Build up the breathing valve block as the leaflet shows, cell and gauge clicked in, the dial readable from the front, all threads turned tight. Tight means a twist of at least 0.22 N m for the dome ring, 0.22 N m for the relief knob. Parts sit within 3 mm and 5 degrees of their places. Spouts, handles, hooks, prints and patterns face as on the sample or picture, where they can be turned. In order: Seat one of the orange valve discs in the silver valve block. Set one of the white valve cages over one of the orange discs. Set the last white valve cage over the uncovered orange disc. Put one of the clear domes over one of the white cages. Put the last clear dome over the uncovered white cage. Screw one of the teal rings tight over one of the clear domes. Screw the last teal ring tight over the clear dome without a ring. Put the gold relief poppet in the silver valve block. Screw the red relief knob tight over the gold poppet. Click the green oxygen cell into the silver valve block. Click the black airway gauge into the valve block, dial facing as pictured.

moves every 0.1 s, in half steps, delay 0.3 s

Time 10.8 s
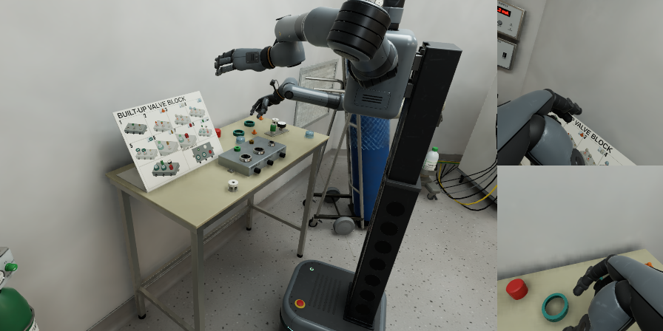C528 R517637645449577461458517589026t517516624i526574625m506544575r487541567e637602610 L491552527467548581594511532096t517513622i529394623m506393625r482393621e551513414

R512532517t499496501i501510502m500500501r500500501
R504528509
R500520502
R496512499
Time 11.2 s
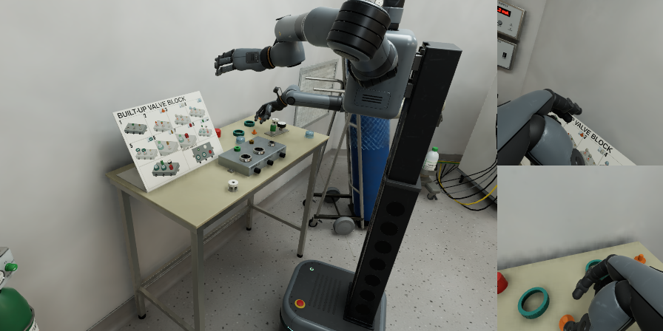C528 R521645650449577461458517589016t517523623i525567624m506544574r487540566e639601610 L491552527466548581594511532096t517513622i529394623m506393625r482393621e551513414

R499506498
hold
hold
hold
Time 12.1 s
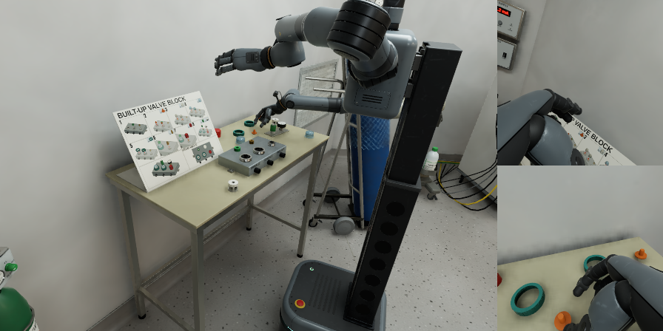C528 R520650650449577462458517589021t517521624i526573625m506544575r487540567e637602609 L491552527466548581594511532096t517513622i529394623m506393625r482393621e551513414

R488516489t500501500i500499500
R495508495t501509498i499489497m500500499r500500499
Rt500501500i500499500m500500501r500500501
Rt501509498i500492498m500500499r500500499
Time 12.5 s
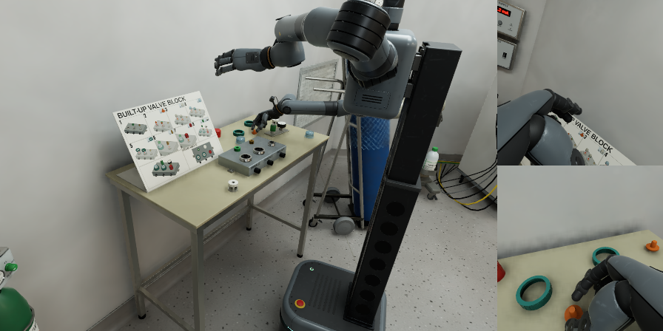C528 R516655647449577462458517589012t517526624i525565625m506544575r487540567e634604608 L491553527466548581594511532096t517513622i529394623m506393625r482393621e551513414

Rt500498501i501505502m500500501r500500501
hold
hold
Ri500502500
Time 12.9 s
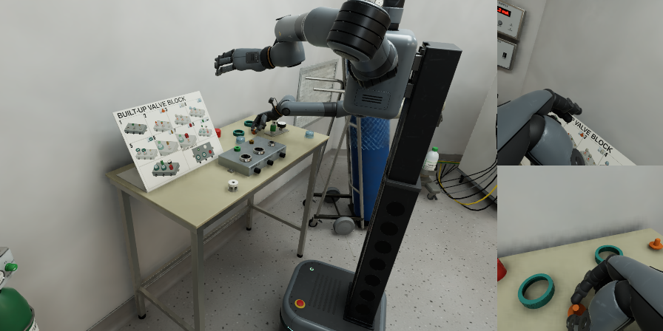C528 R515656646449577462458517589002t517533623i525558624m506544574r487540566e633604607 L491552527466548581594511532096t517513622i529394623m506393625r482393621e551513414

Rt500505500i500494500
hold
Rt500506500
Rt499505500i499493499
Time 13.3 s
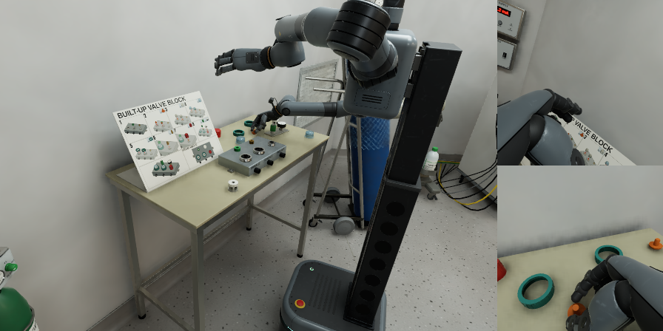C528 R516656646449577462458517589007t517530624i525563625m506544575r487540567e633604607 L491552527466548581594511532096t517513622i529394623m506393625r482393621e551513414

Rt500501500i500496500
Rt500503499i499494498m500500499r500500499
Rt501508497i499492496m500500497r500500497
hold
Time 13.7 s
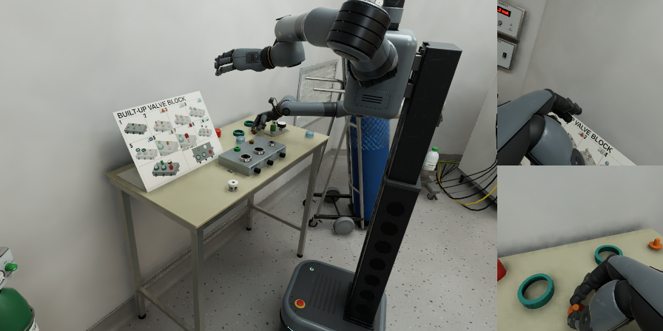C528 R516656646449577462458517589000t517535624i524557626m506544575r487540567e633604607 L491552527466548581594511532096t517513622i529394623m506393625r482393621e551513414

Rt502510497i500491497m500500497r500500497
Rm500500497r500500497
Rm500500497r500500497
Rm500500497r500500497
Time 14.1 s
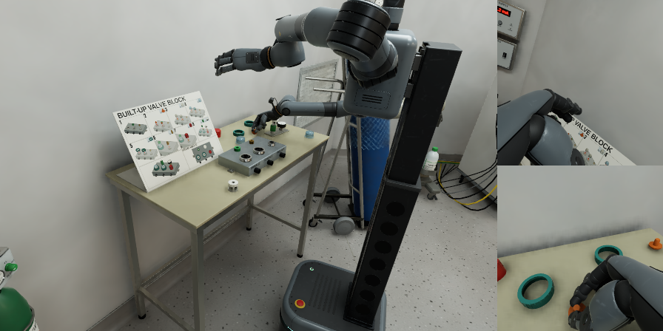C528 R516656646449577462458517589000t516536623i524556625m506544572r487540564e633604607 L491552527466548581594511532096t517513622i529394623m506393625r482393621e551513414

Rt502510497i499490496m500500497r500500497
R500494500m500500497
R500482500m500500497r500501497
R498468491
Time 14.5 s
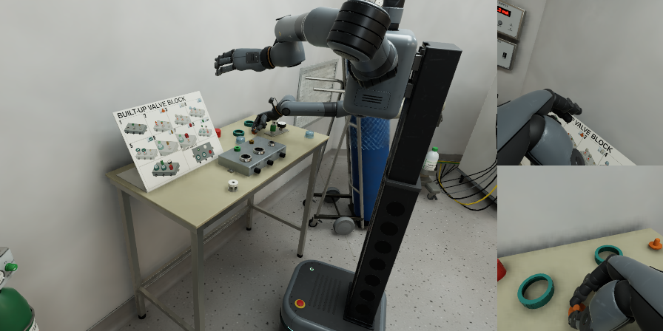C528 R516656646449577462458517589000t516535623i524555625m506544569r487541561e633604607 L491552527466548581594511532096t517513622i529394623m506393625r482393621e551513414

R496456474500498500500m500500497
R494452449500494498500t503510498m500501498r500501499
R490458423500488498500
R487468410498484500500
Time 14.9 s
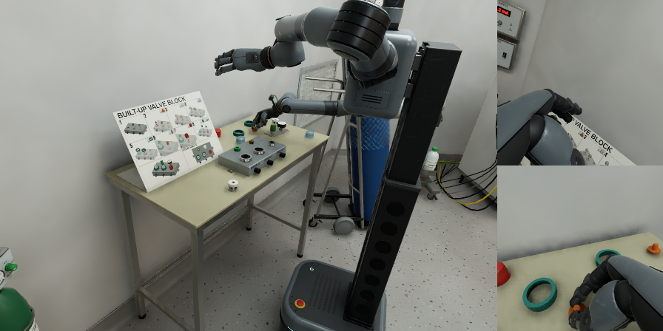C528 R515651645449577462458517589000t516535623i524555625m506544566r487541558e634604607 L491552527466548581594511532096t517513622i529394623m506393625r482393621e551513414

R486474406498484500500
R484480404499484498500e501504488
R485484402500482498500
R487486402500482500500
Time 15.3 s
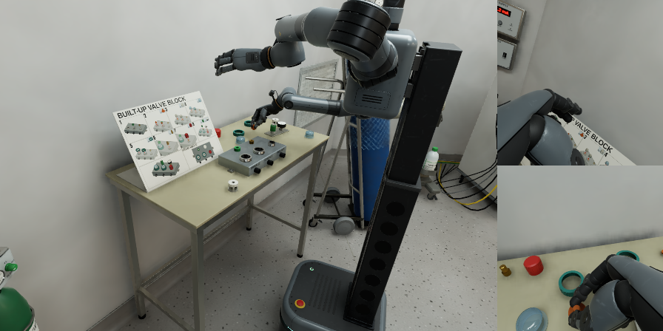C528 R513643628454577457450517585000t516535624i524555625m506545564r487542557e636605604 L491552527466548581594511532096t517513622i529394623m506393625r482393621e551513414

R487486402498482500500
R487486402499482498500
R485484402499482498500
R485484402498482500500e478508489
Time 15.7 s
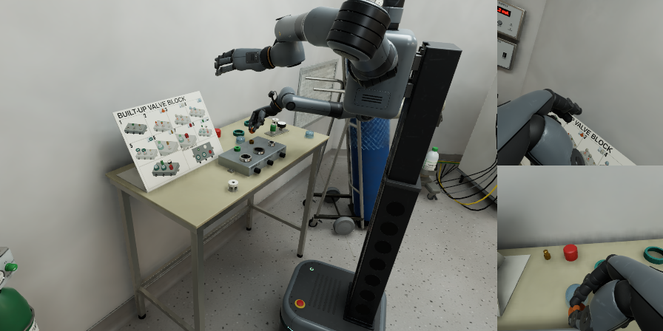C528 R511639603461578451439518577000t516535624i524555625m506545564r487542557e635607599 L491552527466548581594511532096t517513622i529394623m506393625r482393621e551513414

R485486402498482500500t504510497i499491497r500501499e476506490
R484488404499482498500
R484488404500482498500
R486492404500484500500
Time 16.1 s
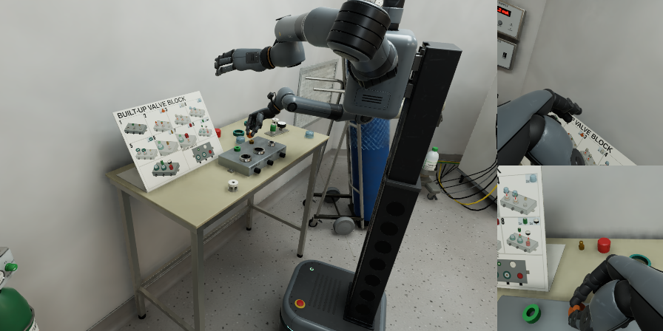C528 R508635581469578446429519568000t516535624i524555625m506545564r486543557e630608596 L491553527466548581594511532096t517513622i529394623m506393625r482393621e551513414

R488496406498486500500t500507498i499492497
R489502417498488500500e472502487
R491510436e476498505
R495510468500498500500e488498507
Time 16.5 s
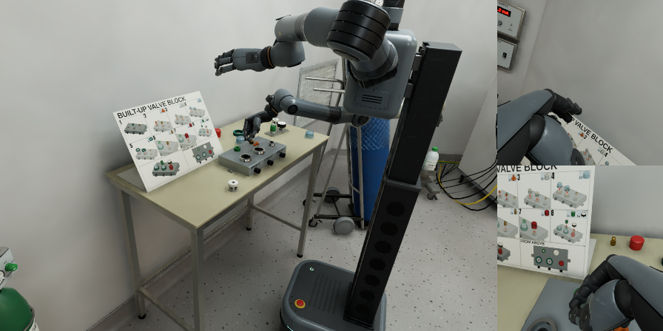C528 R505633562476578443422519560000t518540623i524551624m506545564r486543556e625610592 L491552527466548581594511532096t517513622i529394623m506393625r482393621e551513414

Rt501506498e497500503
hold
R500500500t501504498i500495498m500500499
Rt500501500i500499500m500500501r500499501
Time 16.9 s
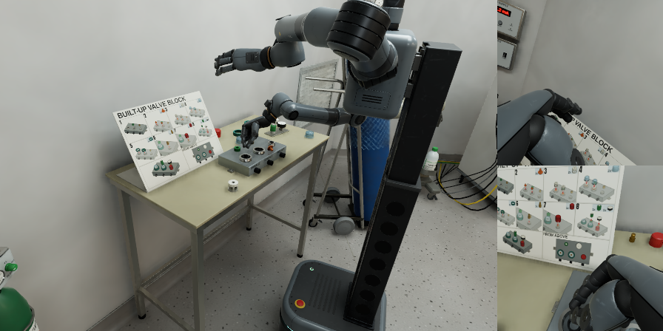C528 R504635551478578442420520556000t517540623i524551624m506545564r486543556e621610591 L491553527466548581594511532096t517513622i529394623m506393625r482393621e551513414

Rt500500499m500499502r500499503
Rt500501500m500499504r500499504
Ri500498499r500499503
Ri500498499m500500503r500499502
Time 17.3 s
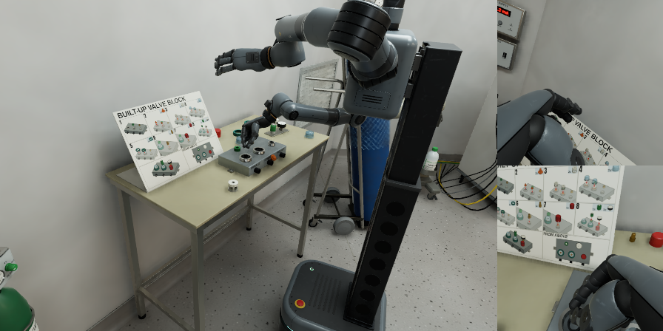C528 R504635551478578442420520556000t517539623i524551624m506545564r486543557e621610591 L491552527466548581594511532096t517513622i529394623m506393625r482393621e551513414

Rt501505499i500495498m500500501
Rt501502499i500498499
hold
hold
